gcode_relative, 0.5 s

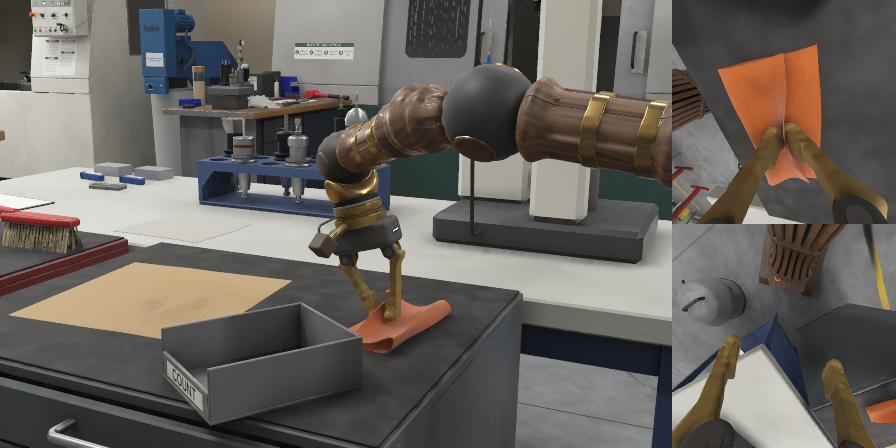R 364 15 1032, 0 0 -100, 0 100 0, 100. L 535 446 904, -19 -21 -96, 68 68 -28, 2. Camera -406 832 1250, 92 -31 -22, -32 -95 0

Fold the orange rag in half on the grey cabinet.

T2 G91 G1 X3.9 Y3.7 Z0.4 A0.7 B-0.8 C0.0 S1.1
